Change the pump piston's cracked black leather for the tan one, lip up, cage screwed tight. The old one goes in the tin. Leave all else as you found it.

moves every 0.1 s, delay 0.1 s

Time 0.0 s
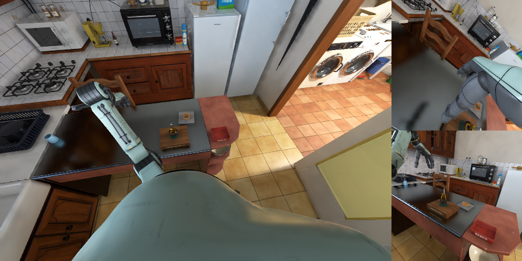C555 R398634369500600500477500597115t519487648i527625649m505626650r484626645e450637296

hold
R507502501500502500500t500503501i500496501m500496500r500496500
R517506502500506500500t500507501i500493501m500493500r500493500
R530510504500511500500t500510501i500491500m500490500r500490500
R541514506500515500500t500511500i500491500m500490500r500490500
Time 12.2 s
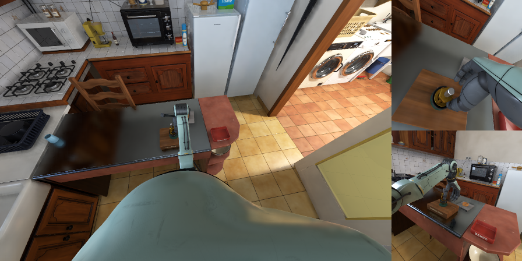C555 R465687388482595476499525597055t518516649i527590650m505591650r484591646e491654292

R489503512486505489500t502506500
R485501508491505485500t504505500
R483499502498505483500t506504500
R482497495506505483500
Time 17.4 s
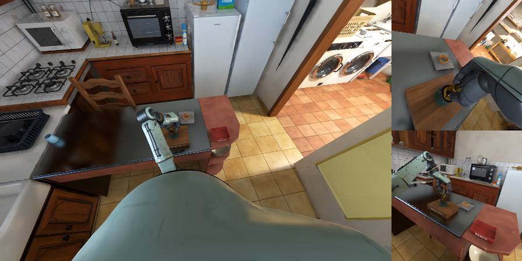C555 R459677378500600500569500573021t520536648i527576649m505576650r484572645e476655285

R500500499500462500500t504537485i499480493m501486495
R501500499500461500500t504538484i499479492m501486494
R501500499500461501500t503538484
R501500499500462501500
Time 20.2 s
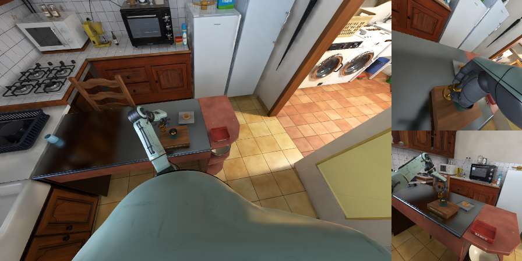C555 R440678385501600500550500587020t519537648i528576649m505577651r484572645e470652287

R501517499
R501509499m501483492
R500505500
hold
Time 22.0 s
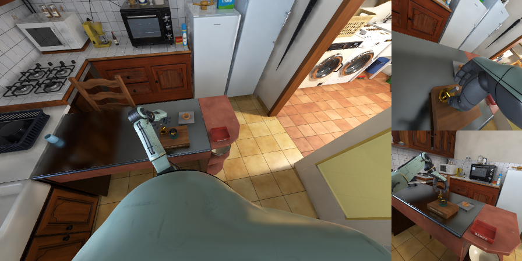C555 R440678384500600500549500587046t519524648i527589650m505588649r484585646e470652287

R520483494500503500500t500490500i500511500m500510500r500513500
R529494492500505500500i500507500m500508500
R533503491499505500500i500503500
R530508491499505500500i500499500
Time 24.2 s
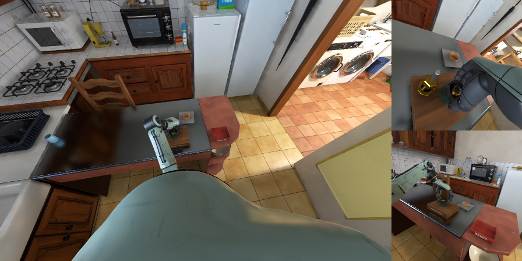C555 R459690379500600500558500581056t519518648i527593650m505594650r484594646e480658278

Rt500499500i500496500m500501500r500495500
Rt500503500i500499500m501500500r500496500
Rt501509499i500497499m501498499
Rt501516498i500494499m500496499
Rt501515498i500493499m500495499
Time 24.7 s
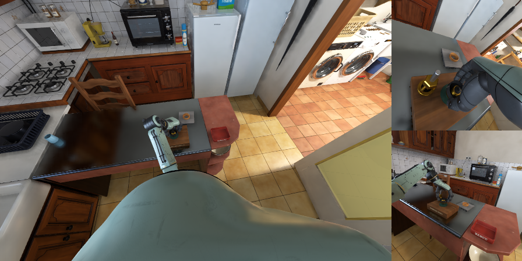C555 R459690379500600500558500581054t519519648i527591650m505594650r484588646e480658278

R500499500t501515498i500491499m500494499r500498500
R500496500
R500491500
R500483500
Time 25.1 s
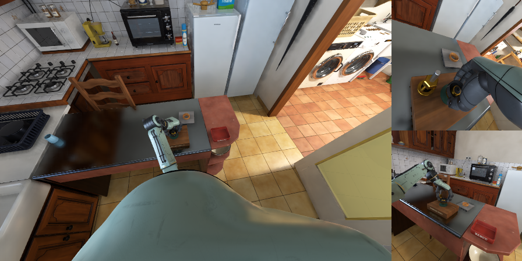C555 R459689379500600500558500581052t520520648i528591650m505593650r484587646e480658278

R503476500
R516476501
R531481502
R545489503
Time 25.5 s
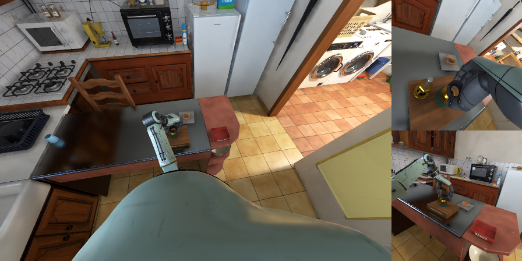C555 R462680380500600500558500581052t520520648i528591650m505593650r484586646e480657281

R553496503
R555500504500501500500
R555500504
R555500504
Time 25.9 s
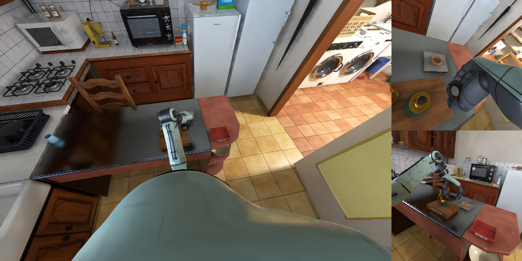C555 R483677381500600500558501581052t520520648i528591650m505593650r484586646e488659280

R555500504
R554500504
R554502503
R552504503
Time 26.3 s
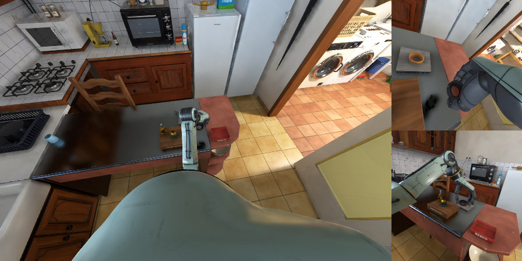C555 R507677383499600499559501581052t520520648i528591650m505593650r484586646e496659280

R550508504
R546514503
R541520502
R533526502
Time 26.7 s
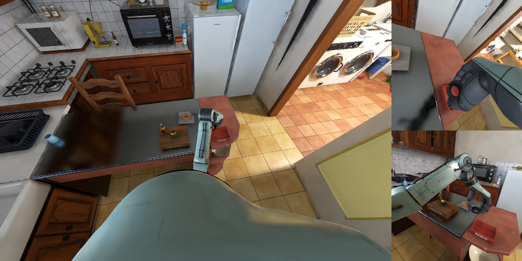C555 R530681384499600499558501581052t520520648i528591650m505593650r484586646e503659280

R526529502
R517523501501501499500
R509515500
R504507500
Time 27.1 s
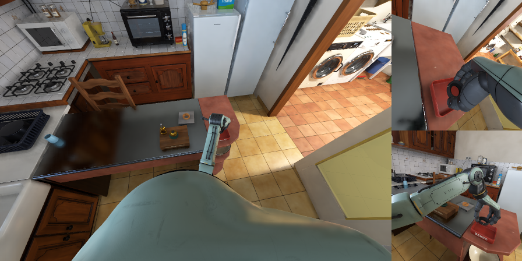C555 R542692385500600500559501581052t520520648i528591650m505593650r484586646e506659279

R501502500
hold
hold
hold
R501507499
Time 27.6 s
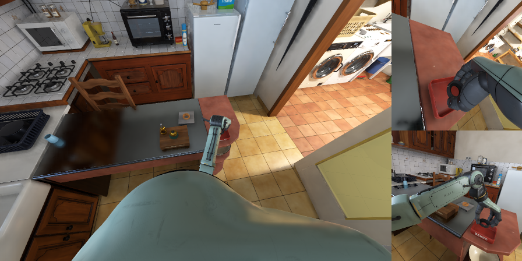C555 R543694385500600500559500581052t520520648i528591650m505593650r484586646e507659278

R502514498
R502519498
R501521499
R501521499
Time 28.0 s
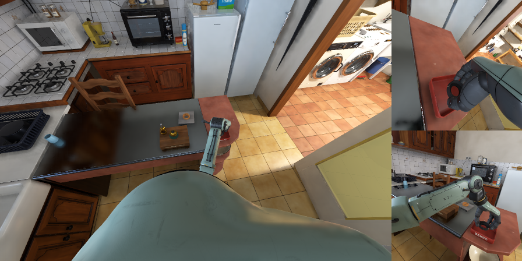C555 R544699385500600500559500581052t520520648i528591650m505593650r484586646e507660277

R500518500
R500513500
R500509500
hold
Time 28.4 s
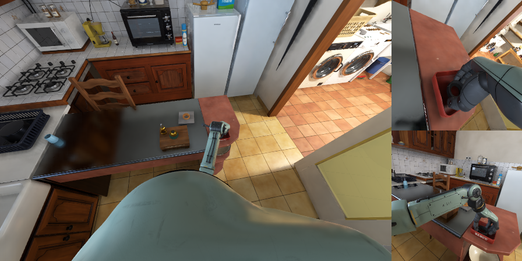C555 R544707385500600500559500581052t520520648i528591650m505593650r484586646e506660275

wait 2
Rt500508500i499496500m500497500
Rt500501500i500499500m500499500
Rt500499500i500501500m500501500r500501500
R500500500500501500500
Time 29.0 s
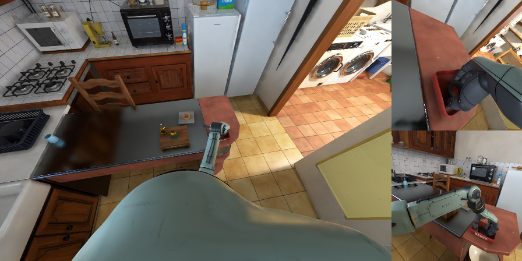C555 R544708385500600500559500581054t519520649i527591650m505594650r484586646e506660275

Rt500499500i500501500m500501500r500502500
R500498500i500501500m500501500r500502500
R500493500t500495500i500505500m500505500r500506500
R500487500500499500500i500505500r500508500
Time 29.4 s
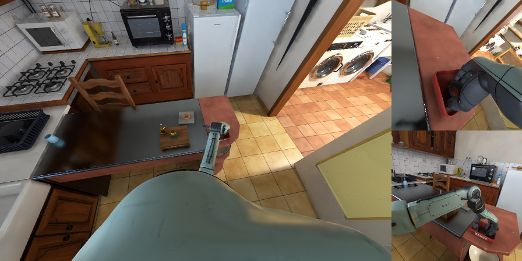C555 R544708385500600500560500580057t519518649i528593650m505595650r484588646e506660275

R500479500i500504500m500503500r500510500
R498473501
R490472507
R480476514
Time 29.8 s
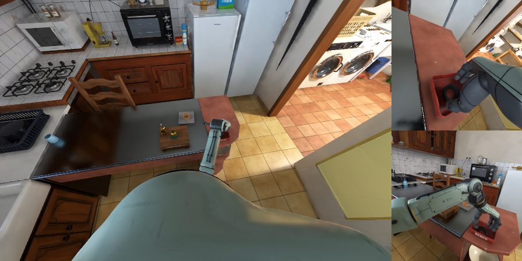C555 R544701385500600500559499580066t519514649i528598650m505599650r484598646e506660277

R469486522
R461495528
R456500530i500501500
R456500530
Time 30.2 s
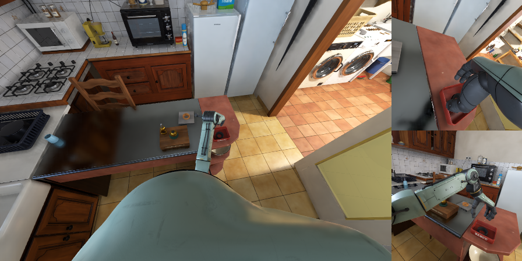C555 R531693394500600500559500580066t519513649i528598650m505599650r484599646e504657285

R457499530
R457499530
R456499530
R456499530500499501500
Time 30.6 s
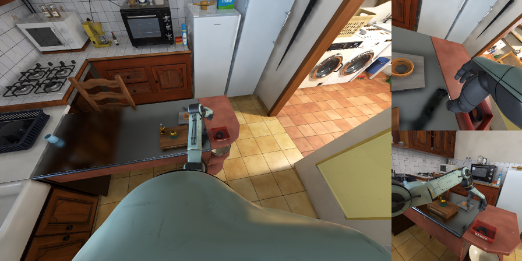C555 R512693407500600500559500580067t519513649i528599650m505599650r484599646e497651296

R456499530
R457499530
R459499529
R461499527
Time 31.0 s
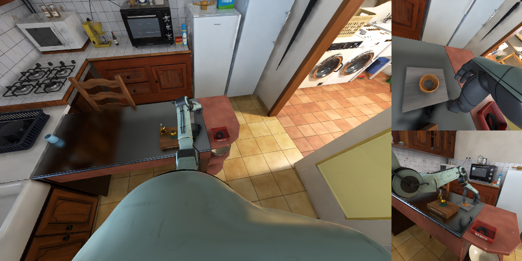C555 R495693419500600499559501581067t519513649i528599650m505599650r484599646e489642309

R471499520
R482499512
R493500505501500500500
R498499502
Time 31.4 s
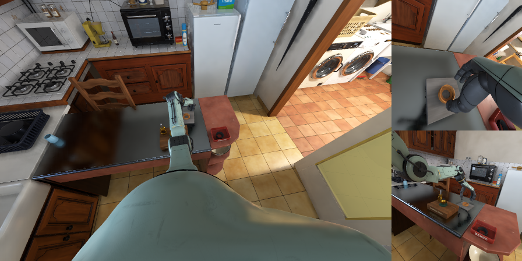C555 R479692429500600499559501581067t519513649i528599650m505599650r484599646e482631318

R500500500
hold
hold
R501507500t500497500i500504500m500503500r500503500
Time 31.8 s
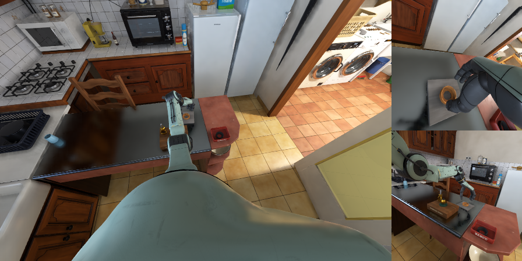C555 R478692430500600500559500581067t519513649i528599650m505599650r484599646e482631319

R501514501t500495500i500506500m500506500r500506500
R501519501t500495500
R500521501
R500520500
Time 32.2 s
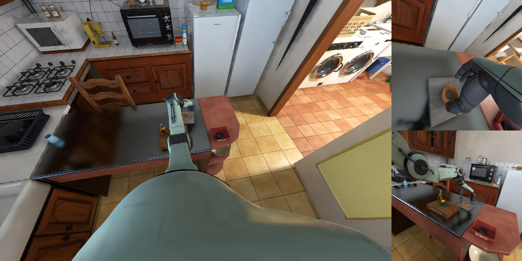C555 R479698430500600500559500581076t519509649i528604650m505604650r484605646e482630320

R500517500
R500512499
R500507500
R500503500
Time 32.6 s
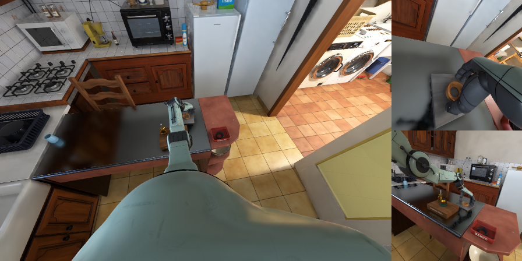C555 R479705430500600500559500581077t519508649i528604650m505605650r484605646e481628321

hold
hold
Rt500503500i499498500m500498500r500499500
Rt500506500i499495500m500495500r500495500
Ri500495500
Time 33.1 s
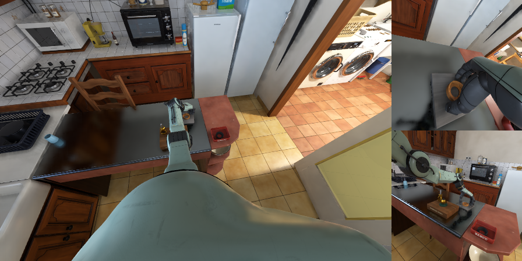C555 R479706430500600500559500581077t519508649i528604650m505605650r484605646e481628321

Rt500505500i500495500m500495500r500495500
Rt500504500i500495500m500495500r500495500
Rt500504500i500495500m500495500r500495500
Rt500504500i500495500m500495500r500495500
